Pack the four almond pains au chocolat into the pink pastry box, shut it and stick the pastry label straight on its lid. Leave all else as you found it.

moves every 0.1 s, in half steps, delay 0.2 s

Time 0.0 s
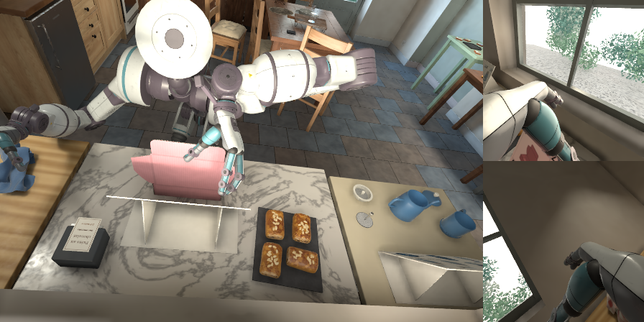C548 R341666363549515414424458450119t521486652i530630654m506630655e333744511 L497631352455574450427502568119t521513652i530370654m506370654e607586439

hold
R500496500 L500496500
R500486500e498488500 L500486502e497480512
R500474502e500474502 L500476502e494460520
R500464502e500464502 L500464502e492448519
R502458502e498460500 L502456502e492446519
R500448500e494456496 L502448502e492444521
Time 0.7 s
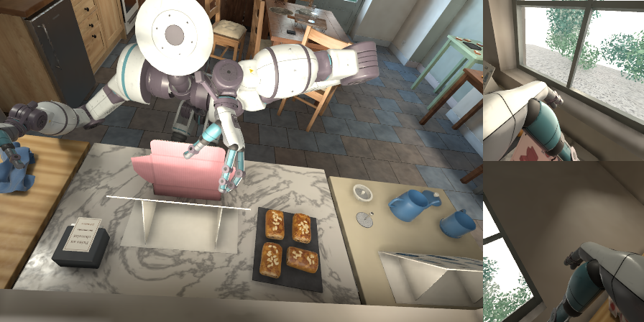C548 R341661363549514414424458450119t521486652i530630654m506630655e332740511 L497625352455574450427502568119t521513652i530370654m506370654e606579442

R500446500e492454495 L500448500498500500500e492444521
R500452500e496458498 L500452500e493446515
R500460500498500500500e500460500 L500458500e495450512
R500460500e500462500 L500458500e495452512
R500462500500500500500e500462498 L500460500e495454510
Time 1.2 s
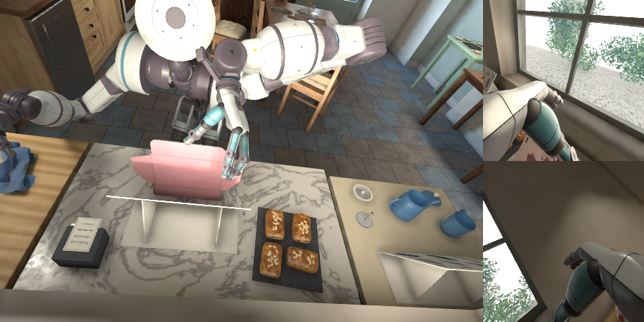C548 R341647364549514414424458450119t521486652i530630654m506630655e331728510 L497612352455573449427503568119t521513652i530370654m506370654e604565447

R500460500e498460498 L500460500e495452510
R500458500e498460498 L500458500e495452512
R500460500e498460498 L500460500e495452510
R500460500e500460498 L500460500e495452510
R500458500e500460498 L502458500e495452510
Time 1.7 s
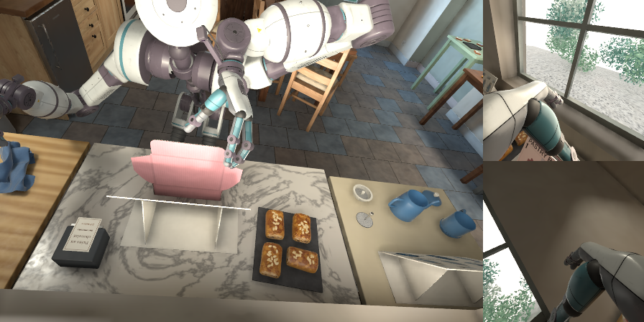C548 R341636364549514414424458450119t521486652i530630654m506630655e330717510 L497601352455573449427503568119t521513652i530370654m506370654e603552450

R500454500e498458498 L502456500e495450512
R500458500e500458500 L500458500e493448509
R500458500e500456502 L498458500e493448509
R500460500e500456502 L500458500e493448511
R500462500e500456502 L500460500e493448511
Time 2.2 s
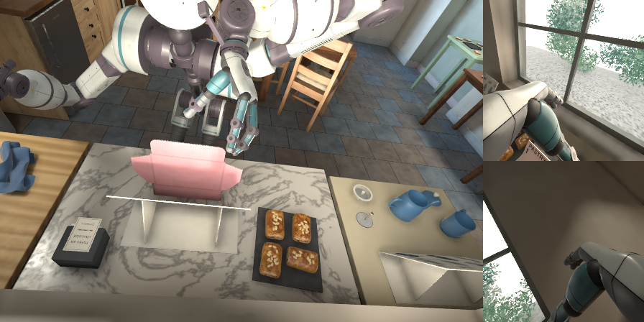C548 R341625364549514414424458450119t521486652i530630654m506630655e330706509 L497589352455573449427503568119t521513652i530370654m506370654e601538452

R500466500e504460504 L500466500e491448507
R500476498e507462509 L500474498e492448503
R498488498502500500500e505472510 L500488496502500500500e492460501
R498500498e501488506
Re500498502 L500502498
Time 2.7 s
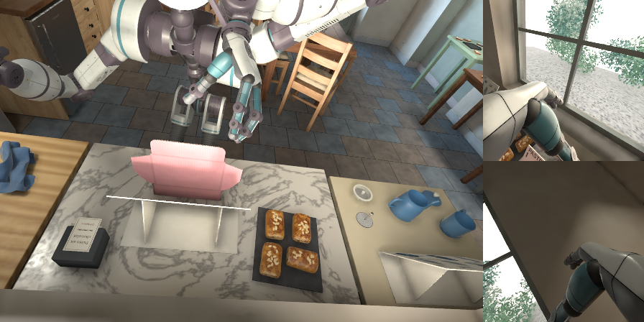C548 R341617363549514414424458450119t521486652i530630654m506630655e331695511 L497581352455574449427502568119t521513652i530370654m506370654e599525454

L500498500
hold
hold
B499500500
B494502502
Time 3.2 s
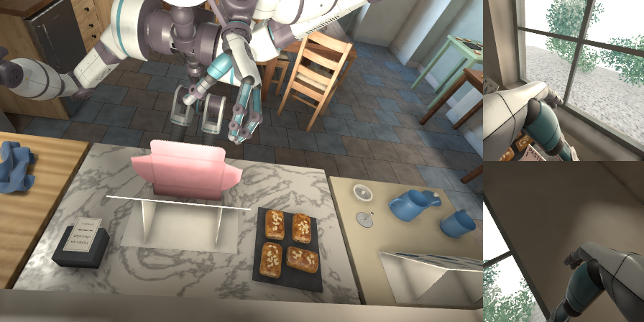C548 R341618363549515414424458449119t521486652i530630654m506630655e331695511 L497582352455574450427502568119t521513652i530370654m506370654e599524454

B485505506
B474509510
B464512513
B455515515
R505494509 B448518518
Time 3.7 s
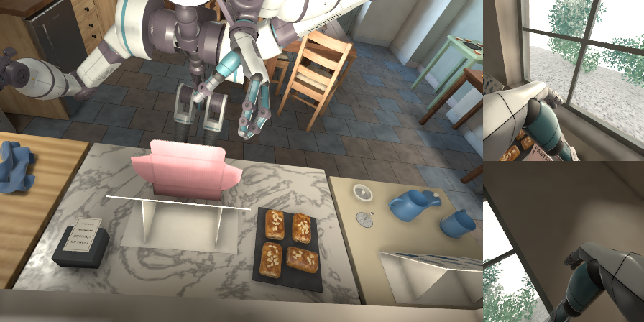C548 R350618368552515416426459447119t521486652i530630654m506630655e337695517 L505582361456574449425502566119t521513652i530370654m506370654e606524467

B443519520
B440520522
B437520523
B436521523
B438520522
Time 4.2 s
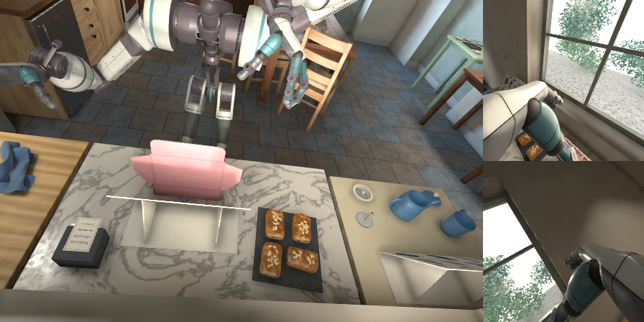C548 R377618389558515420430458442119t521486652i530630654m506630655e352695536 L533582394460574445420502561119t521513652i530370654m506370654e624524506

B441519521
B446518520
B452516517
B460514514
B468511511
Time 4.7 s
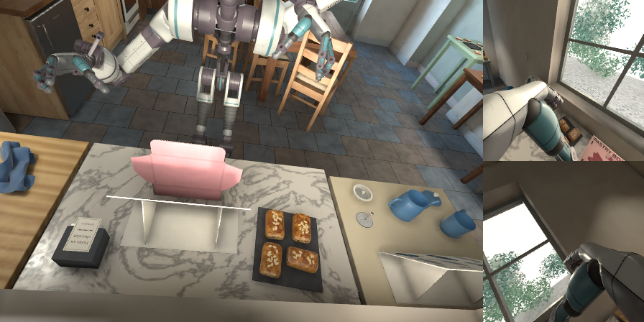C548 R402617412564515424435458437119t521486652i530630654m506630655e366695555 L557581429464573442416502554119t521513652i530370654m506370654e639525547

B478507508
B489504505
hold
hold
hold
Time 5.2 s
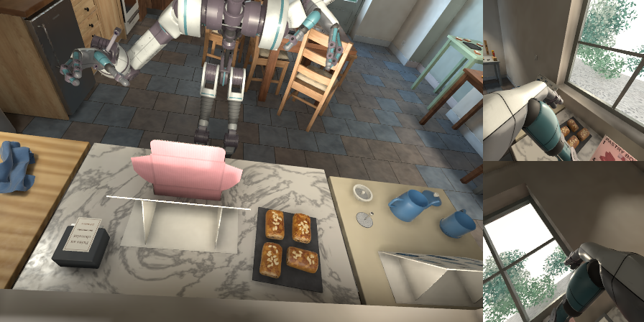C548 R411617420566515426436458435119t521486652i530630654m506630655e371695562 L565581441466573441415502552119t521514652i530370654m506370654e644525561

hold
hold
hold
hold
hold
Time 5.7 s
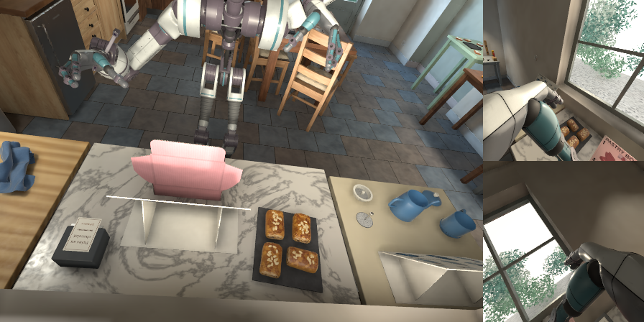C548 R410617419566515426437458435119t521486652i530630654m506630655e370695562 L565581440466574441415502552119t521514652i530370654m506370654e644524561

E498498
E481486
E453464
E425442
E411431
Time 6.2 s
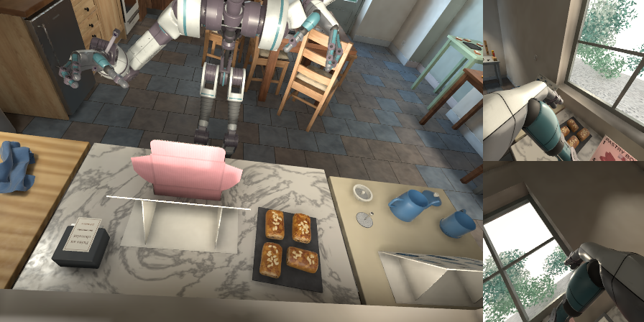C548 R410617419566515426437458435119t521486652i530630654m506630655e370695562 L565582440466574441415502552119t521514652i530370654m506370654e644524561

E419438
E446459
hold
hold
hold
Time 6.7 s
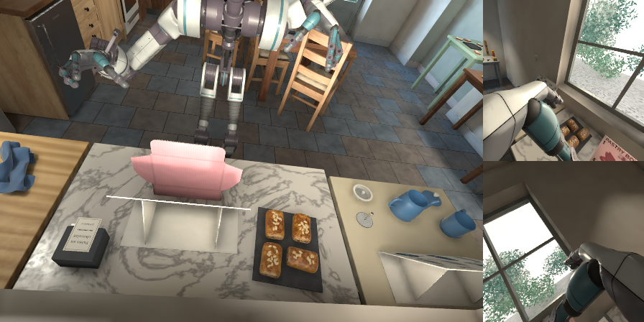C548 R410617419566515426437458435119t521486652i530630654m506630655e370695562 L565582440466574441415502552119t521513652i530370654m506370654e644524561

hold
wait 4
R502500502500498498500
R506498501501496494500
R510496500501494492500
R512496502500492488500
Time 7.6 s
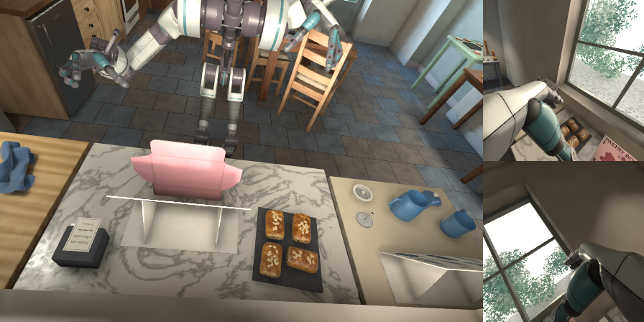C548 R411617419567514427437459434119t521486652i530630654m506630655e370695562 L565582440466574441415502552119t521513652i530370654m506370654e644524561

R515496504500490486500
R519494505501488484500e492494503
R519492505503486479500e490490504
R519490507502484475500e492494503
R521488507502482473500e494494501
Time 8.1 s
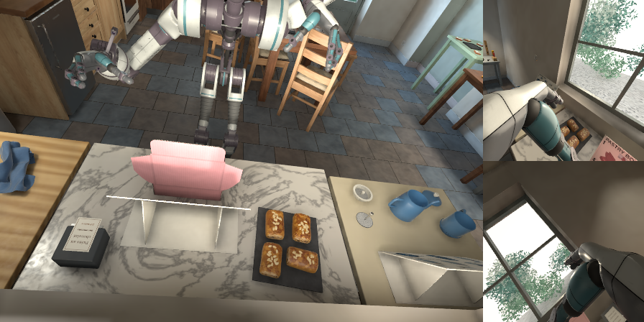C548 R415615420574505433438468428119t521486652i530630654m506630655e369694562 L565582440466574441415502552119t521513652i530370654m506370654e644524561

R522488509504482471500e494494501
R522484509503480467500e492492501
R520486509505478465500e492492501
R518482511506476461500e492492501
R514480512508476458500e490492502
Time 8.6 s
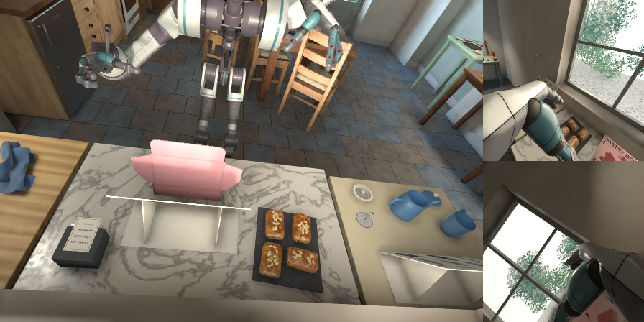C548 R422611423584485447445487417119t521486652i530630654m506630655e368693562 L565582440466574441415502552119t521513652i530370654m506370654e644524561

R512480510509476456500e490492502
R507480509509476454500e490490502
R503480508510476450500e490490504
R497480505514474447500e490490502
R490482502516474445500e490490502
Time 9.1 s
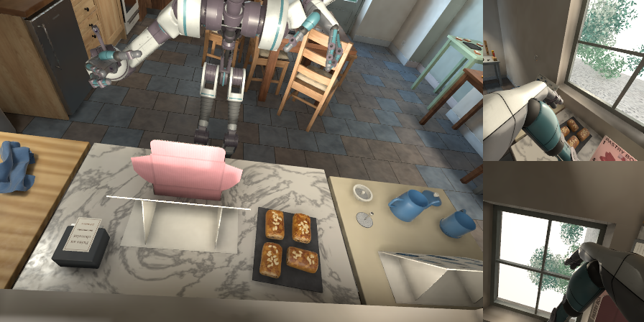C548 R425604427581454464466513407119t521486652i530630654m506630655e365691563 L565582440466574441415502552119t521513652i530370654m506370654e644525561

R486486498515474443500e490490502
R481490495517474441500e490488502
R474492490521476440500e490488502
R470500487523476438500e490488502
R467506481524476435500e486486504
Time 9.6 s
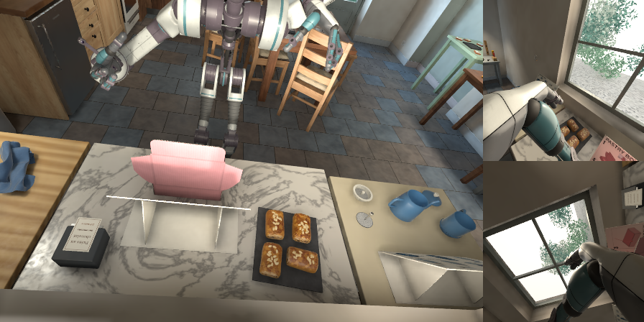C548 R420599426554421471503537407119t521486652i530630654m506630655e363688563 L565582440466574441415502552119t521513652i530370654m506370654e644524561

R462514476526476433500e486484502
R461522472528478433500e486484502
R456536466533478426500e484482504
R458544464533480428500e486482504
R462554465534482430500e484482502
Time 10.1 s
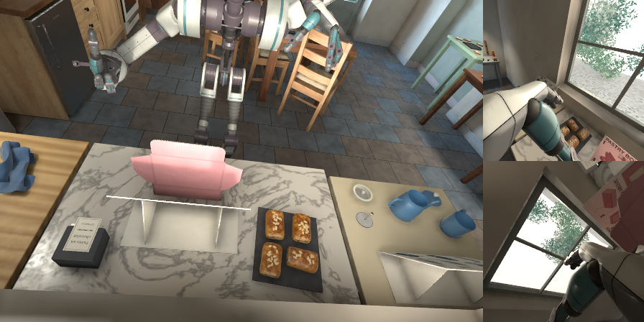C548 R408602420508410456548542423119t521486652i530630654m506630655e360685563 L565582440466574441415502552119t521513652i530370654m506370654e644524561

R464562465536484430500e482480503
R468572464538484429500
R472576466538486429500
R477582469540488431500
R484582474540488431500e478468499
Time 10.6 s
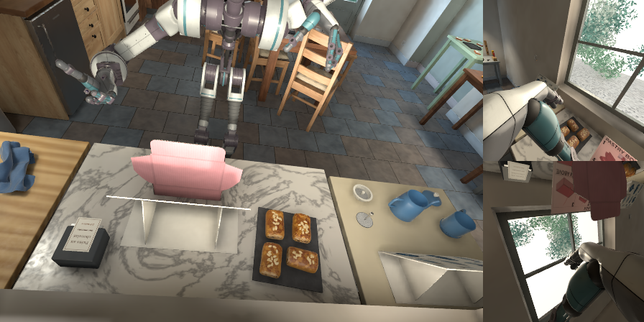C548 R396620409465440428581519444119t521486652i530630654m506630655e357681564 L565582440466574441415502552119t521513652i530370654m506370654e644524561

R486578478540488433500e478468499
R491576483538488433500e473462498
R494570489538490433500e469456499
R495564493538492435500
R499554496537494438500
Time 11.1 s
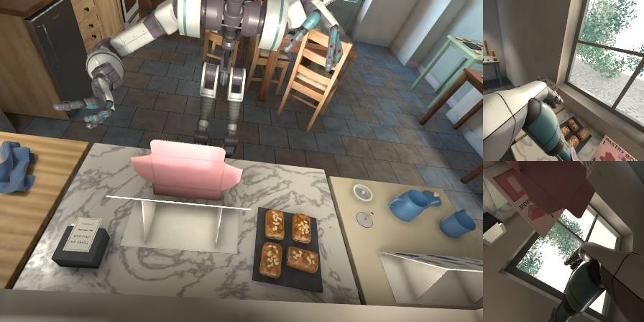C548 R392644402453498412587481454119t521486652i530630654m506630655e351673564 L565582440466574442415502552119t521513652i530370654m506370654e644525561

R500550500537496438500
R501544504537498438500
R503538508535500440500
R506532511535502442500e475448498
R506526513535504442500e475446498
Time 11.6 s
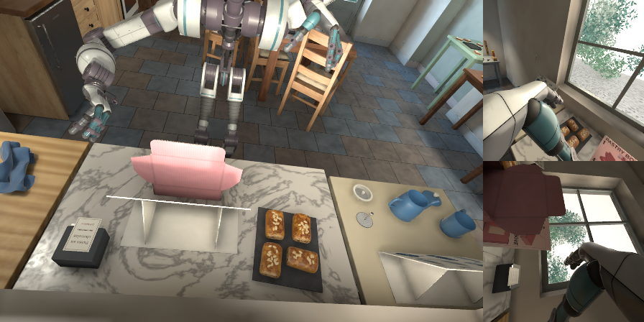C548 R393660402472551419568451445119t521486652i530630654m506630655e344661563 L565582440466574441415502552119t521513652i530370654m506370654e644524561

R506520513534506444500e477448497
R506518513532508446500e481452497
R506512513533508450500e481452497
R506506515531508453500e483454497
R506502515529510453500e486458498
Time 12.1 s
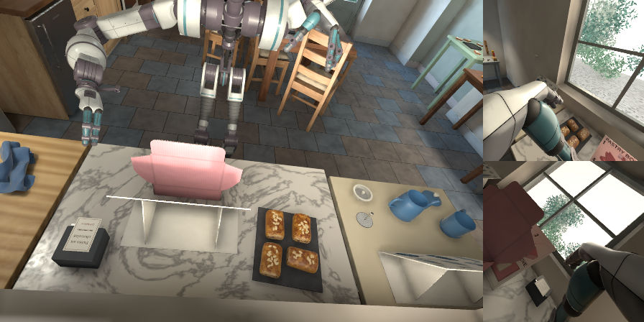C548 R396668406504581441535444425119t521486652i530630654m506630655e339648562 L565582440466574441415502552119t521514652i530370654m506370654e644524561

R506498513529512455500e488458498
R506496511528510459500e489460496
R506492511526510461500e491466495
R506494511525512464500e491466497
R504490510523512466500e491464497
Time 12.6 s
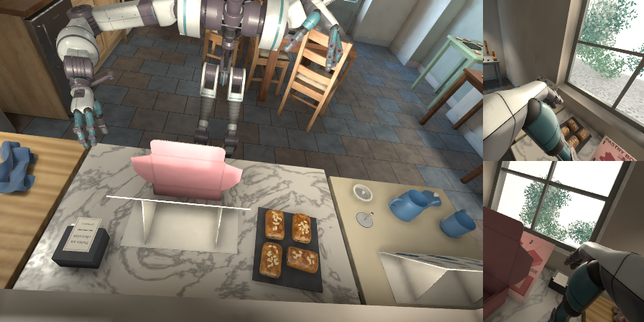C548 R399668411535586463506458409119t521486652i530630654m506630655e336638561 L565582440466574441415502552119t521514652i530370654m506370654e644524561

R503488508521510468500e493470497
R503488508520508471500e495476497
R503488506518508475500e495476497
R503490506519508477500e495478497
R503488504515508479500e496482501
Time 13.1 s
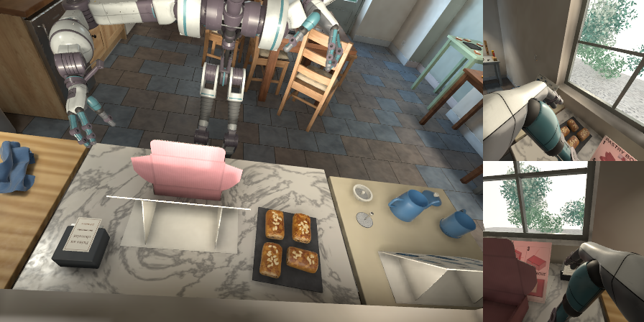C548 R401665414558578476487479403119t521486652i530630654m506630655e334630561 L565582440466574441415502552119t521514652i530370654m506370654e644524561

R501488504513508482500e498482498
R501490504512506486500e498484498
R500494502510504488500e498488498
R500494500507504491500
R500494500505504493500
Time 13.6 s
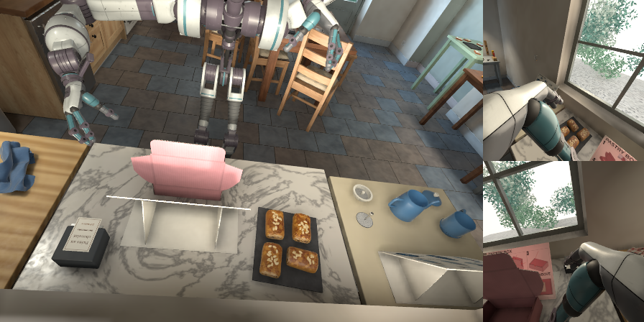C548 R402662415569570481478496403119t521486652i530630654m506630655e333625560 L565582440466574441415502552119t521513652i530370654m506370654e644525561

R500498502503502495500
hold
R500500500
hold
hold
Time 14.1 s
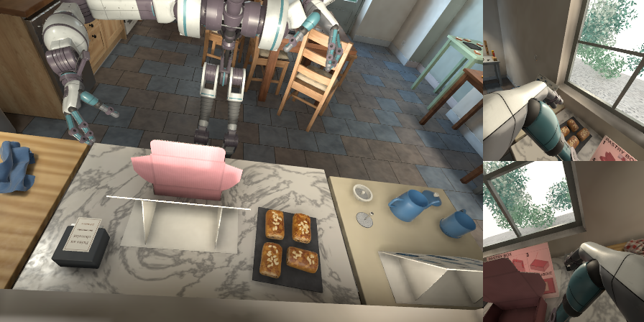C548 R402661415572567482476500403119t521486652i530630654m506630655e333625560 L565582440466574441415502552119t521513652i530370654m506370654e644525561

hold
Rt500503501i500497501m500497500 L515494494498498500500t500497501i500503501m500503500
Rt500506501i500493501m500493500 L534488487496496503500t500494501i500507501m500507500
Rt500510501i500490501m500490500 L561484478493492505500t500490501i500510501m500510500
Rt500511501i500490500m500489500 L585482473489488508500t500489501i500510500m500511500
Rt500511500i500490500m500489500 L597484471489486508500t500489500i500510500m500511500
Rt500511500i500490500m500489500 L599488470491484505500t500498500i500501500m500501500
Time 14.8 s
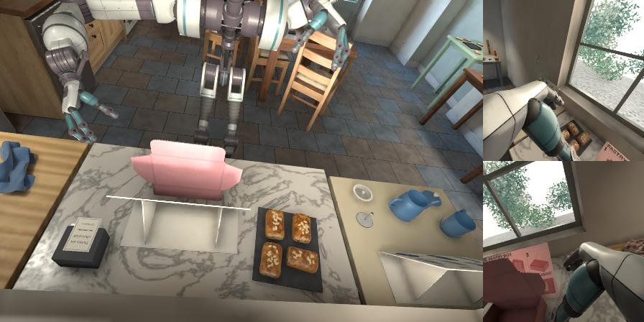C548 R402661416572567482476500403106t522494653i530620655m506622654e333625560 L574579436467571437412502548106t522505653i530380655m506378654e651532564

R500500500t500510500i500489500m500489500 L599494472491484505500t500490501i500506501m500503500
Rt500510500i500489500m500489500 L597500475491484505500t499500500i500501500m500502500
Rt500511500i500489500m500489500 L599508474493484505500t500497500m500505500
Rt500510500i500489500m500488500 L600514476493484505500t500500499i500501499
Rt500509500i500489500m500488500 L598522477495484505500t500496500i500502500
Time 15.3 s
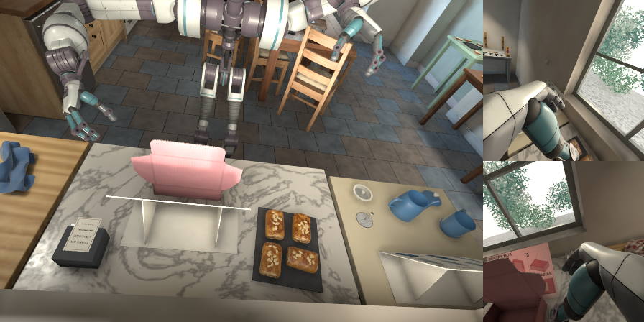C548 R402661415572567482476500403074t522510654i530604655m506605654e333625560 L601577428471563428407499536089t521496654i530388655m506386654e663550567

Rt500509500i500489500m500488500 L596530479495486505500t500485500i500509500m500505499
Rt500509500i500494500m500495500 L594536477495486505500t500501500i500500499m500501500e529568506
Rt500503500i500499500m500499500 L590546478497484505500i500499499
Rt500504499i500494499m500497499 L584552479499484504500i500496500
Rt500499500i500498500m500498500 L579560477501486504500
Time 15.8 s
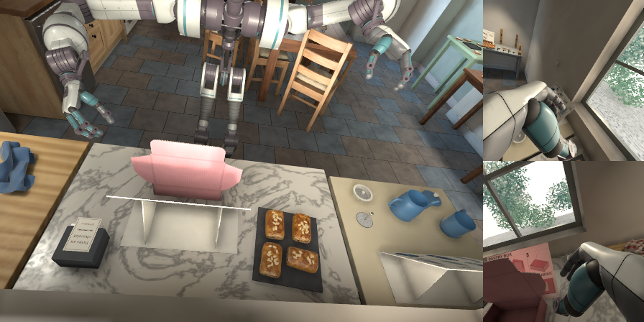C548 R402661415572567482476500403045t522524654i530589655m506590655e333625560 L628584421478558422403495524078t521489654i530392654m506390654e671569568

Rt500503500i500499500 L575566476501488504500t500501500
Rt500507499i500497499m500498500 L571572475501488504500e511546490
Rt500501500i500501500m499500500 L561578474502488502500
Rt500501500m500501500 L553582474504488501500
Rm500501500 L542586473504490501500
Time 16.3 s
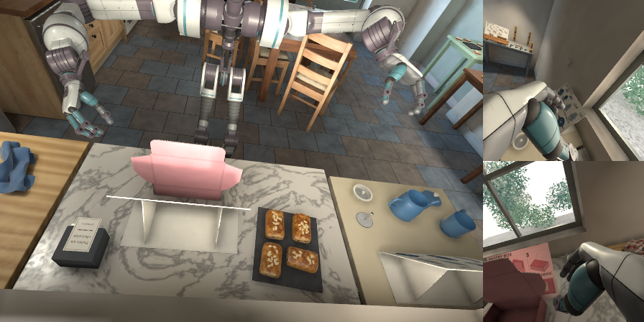C548 R402661415572567482476500403037t522529653i530586654m506588654e333625560 L649602415484558420401491513086t521496654i530389655m506389654e675584566

Rt500499500 L534588472504492501500e500506476
L524582472504492501500e493472471
L512572474504494501500e490464463
L506570475506496501500
L502572473506496499500
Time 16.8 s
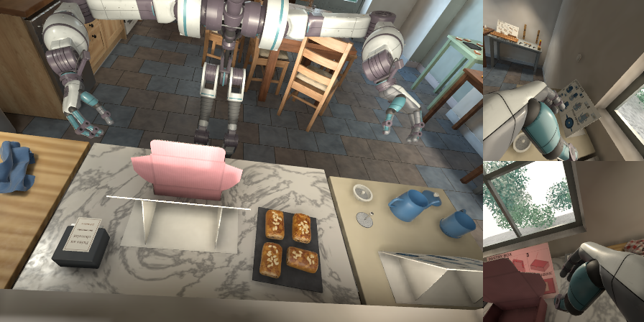C548 R403661415572567482476500403040t522528653i530588655m506588654e333624560 L659625408489561422401489505086t521496654i530389655m506389654e675584558

L499576470506498499500
L491580467506498499500e478458435
L485584466508498499500e472456421
L474584466508500499500e469466416
L468584461508502497500
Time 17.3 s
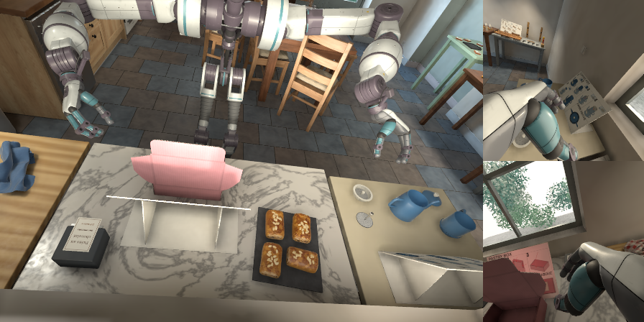C548 R402661416572567482476500403040t522527653i530588655m506588654e333624560 L658646400491566425401489502086t521496654i530389655m506389654e670574541

L460586462508502497500
L453582459508502497500
L447578460509502495500e459508403
L439574459509504495500e466530414
L433570460507506495500e470544422
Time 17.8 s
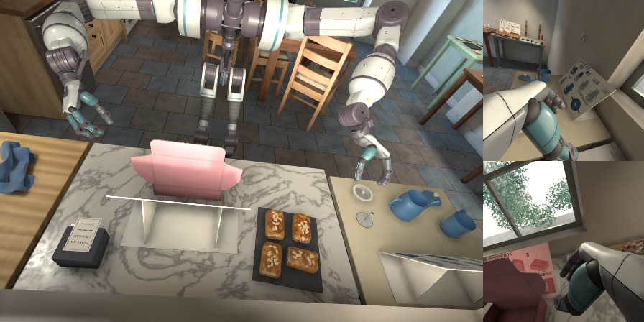C548 R402661416572567482476500403040t522527653i530588655m506588654e333624560 L648669389492571430400492502086t521496654i530389655m506389654e659571515

L429566462505506493500e468548426
L425560463505506493500e465546429
L421556464505508493500e459538430
Re502510500 L417550462505508491500e455536430
L411544463505508491500e449540431
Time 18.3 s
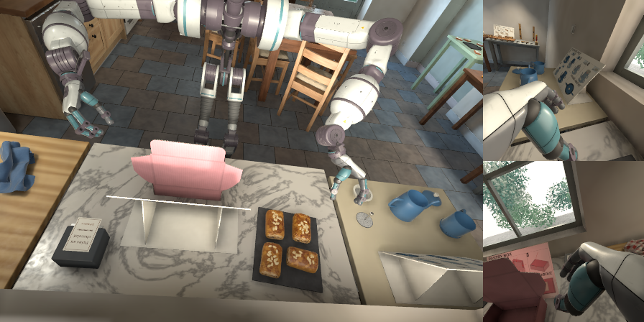C548 R402661416572567482476500403040t522527653i530588655m506588654e333623560 L629688379494576436400498507086t521496654i530389655m506389654e649583495

L410542466505510491500e459554444
L408534466502510490500e460554450
L421530474501508492500
L440520481501506494500e466524467
L464506489499504496500e486518486
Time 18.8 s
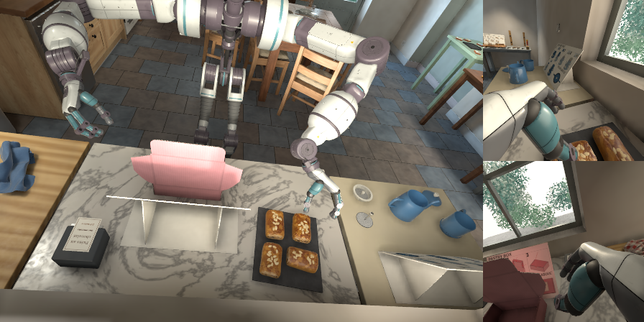C548 R402661416572567482476500403040t522527653i530588655m506588654e333624560 L605699370496580440401506515086t521496654i530389655m506389654e636595478

L486504498
hold
hold
hold
L500480500
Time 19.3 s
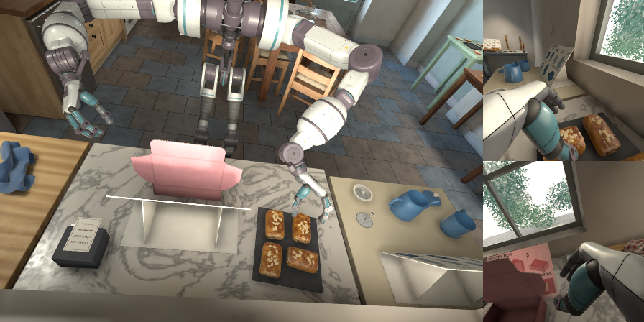C548 R402661416572567482476500403040t521527653i530588655m506588654e333624560 L599701368497580440402509517086t521496654i530389655m506389654e634597476

L500460502500502500500
L499438518500506500500
L498428539500514500500
L493428562498522500500
L492434580498528502500
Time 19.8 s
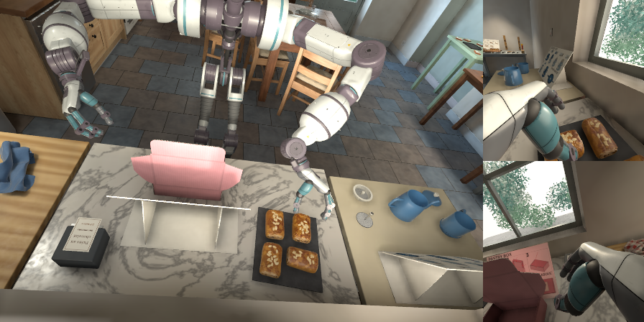C548 R402661415572567482476500403040t521527653i530588655m506588654e333624560 L599691370495580440402509520086t521496654i530389655m506389654e640591483

L493438586500532502500
L491438586500532502500
L491438586498532502500
L491436586498532502500
L490436589500532502500
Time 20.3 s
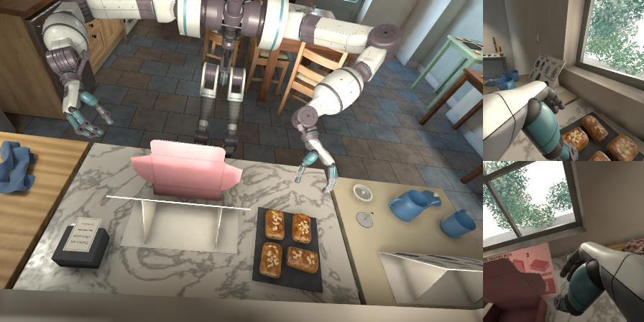C548 R402661416572567482476500403040t521527653i530588655m506588654e333624560 L596673392478579442411508545086t521496654i530389655m506389654e659585509

L490438589500532502500
L491438586498534502500
L491438584498534502500
L489436585498532502500
L489436585499532504500
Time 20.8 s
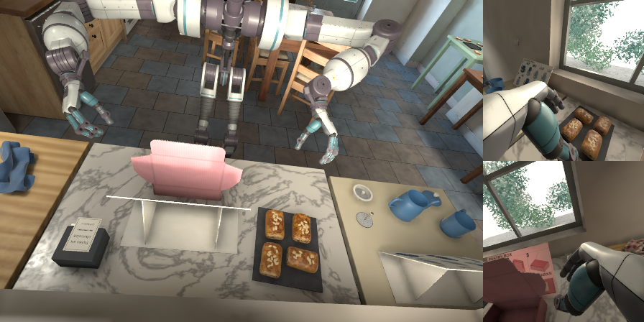C548 R402661415572567482476500403040t521527653i530588655m506588654e333624560 L592655416462578450428509569086t521496654i530389655m506389654e674594544

L491438582499532504500
L491442574500530502500
L493458556500524502500
L495474535500516502500
L498488514
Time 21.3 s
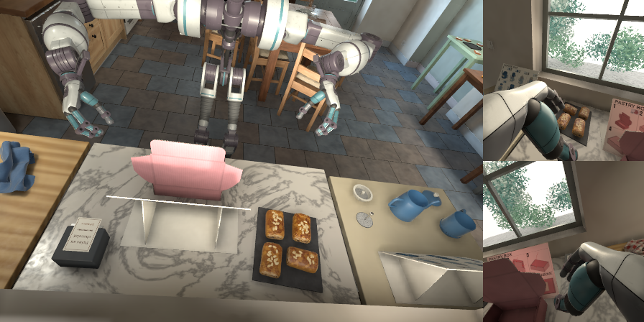C548 R402661416572567482476500403040t521527653i530588655m506588654e333624560 L589639438449577461449509586086t521496654i530389655m506389654e677619570

hold
hold
hold
hold
L502500500
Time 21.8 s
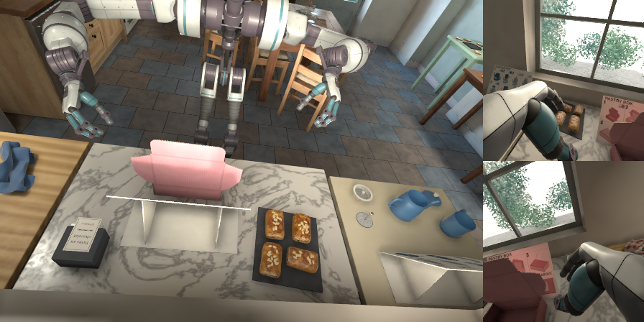C548 R402661415572567482476500403040t521527653i530588655m506588654e333624560 L588637441446576464453508588086t521496654i530389655m506389654e677621572

L504502499
L510504496500498500500
L515506492500494502500
L521508491500492502500
L524508488500492502500
L528510487500490502500
